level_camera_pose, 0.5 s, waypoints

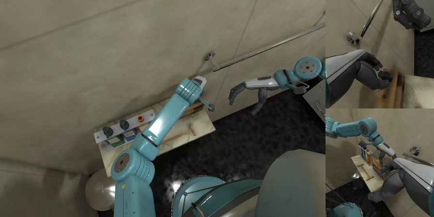R 244 668 288, -34 77 -55, -84 0 54, 66, tips 15 6 124, 21 87 125, 4 88 125. L 92 734 376, 0 100 0, -38 0 -92, 44, tips 15 -17 125, 21 -76 125, 4 -76 125. Base. Camera 859, -7 92 40, 100 7 0
R561667322466577445416500554066t500500500i500500500m500500500 L523683344500600500462500408044t500500500i500500500m500500500 B500500500

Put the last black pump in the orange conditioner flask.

R561667322466577446415500553066 L523690344500600500461500408044 B500501500
